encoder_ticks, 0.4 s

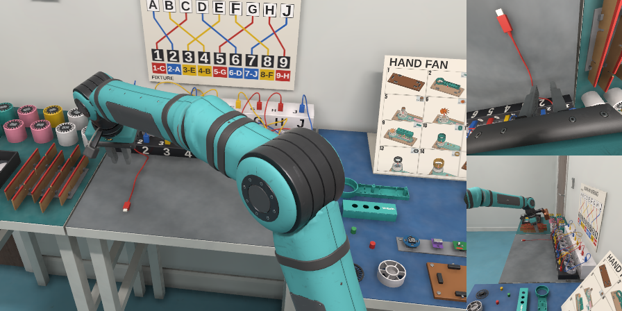R joints -13 21 84 -15 64 54, 895 141 866, 24 -18 -95, 58 81 0, 24. Base. Camera -111 387 1607, 70 -39 -59, -49 -87 0
1900,2288,2999,1882,2781,2660,24,0,0,2048

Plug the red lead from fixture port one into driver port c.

1930,2297,2967,2075,2954,2563,24,0,0,2048
